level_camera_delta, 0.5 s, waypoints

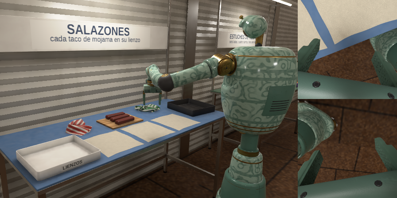R 717 430 1846, 0 100 0, 41 0 91, 91. L 30 412 1571, 0 100 0, 99 0 13, 91. Base. Camera 643, 1 24 97, 100 -2 0

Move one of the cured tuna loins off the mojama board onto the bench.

R500501500500457500497 L503500503500534500497
